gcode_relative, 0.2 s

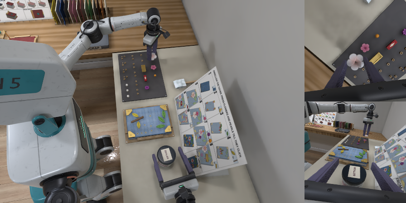R 438 -186 96, 7 95 -31, 100 -7 0, 105. L 583 392 59, 0 0 -100, -75 -67 0, 53. Base. Camera 284 -343 898, 20 45 -87, 94 -35 3

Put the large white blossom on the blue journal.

T2 G91 G1 X-18.3 Y-48.6 Z1.6 A0.0 B0.0 C0.0 S47.3
